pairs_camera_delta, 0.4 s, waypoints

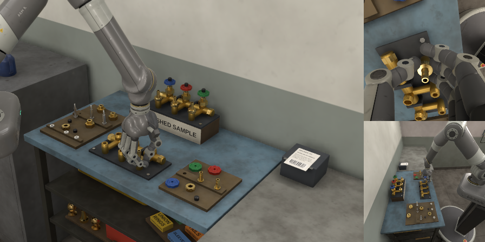R -132 122 1571, -2 88 48, -85 24 -47, 15, tips 0 -18 175, 30 1 172, 0 20 179, -30 16 178. Base. Camera 917, 2 -88 -48

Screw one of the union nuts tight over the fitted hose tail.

position x=+0 y=+0 z=+1 rotation rx=-0.3 ry=+0.5 rz=+0.1 grip=-15 thumb thumb_x=+0 thumb_y=+22 thumb_z=-10 index index_x=+0 index_y=+0 index_z=+0 middle middle_x=+0 middle_y=-21 middle_z=-9 ring ring_x=+0 ring_y=-21 ring_z=-9 | base forward=+0 left=+0 turn_left=+0.0
